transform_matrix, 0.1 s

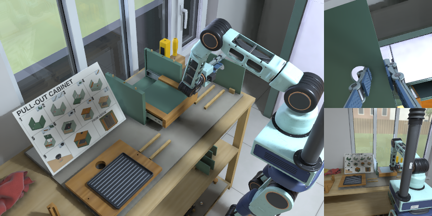R 502 -273 174, 0 -100 -1, -1 -1 100, 29. Base. Camera -154 956 1119, 47 -56 -68, -76 -64 0
matrix: 1.000 -0.007 0.005 0.502 0.005 -0.006 -1.000 -0.273 0.007 1.000 -0.006 0.174; gripper: 0.029
base: 0.000 0.000 0.000

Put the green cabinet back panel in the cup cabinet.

matrix: 1.000 -0.007 0.022 0.503 0.022 -0.006 -1.000 -0.271 0.007 1.000 -0.006 0.203; gripper: 0.000
